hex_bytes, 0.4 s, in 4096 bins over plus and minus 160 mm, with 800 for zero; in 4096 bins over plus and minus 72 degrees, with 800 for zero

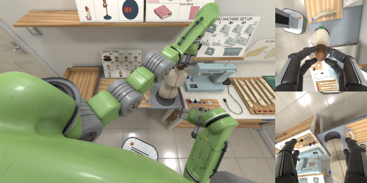R 300 560 169, 15 93 35, -92 0 40, 126, tips 18 -74 147, 18 74 147, -18 74 147, -18 -74 147. L 285 439 482, 0 100 -1, 16 1 99, 21, tips 18 18 147, 18 -19 146, -18 -18 147, -18 18 147. Base. Camera 1660, 0 85 52, 100 0 0

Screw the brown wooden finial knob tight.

8008008008008008000008008008008008008008008008008008008007FE8008027F57FC2BCD5B800800800800800800800800800800800800800800800
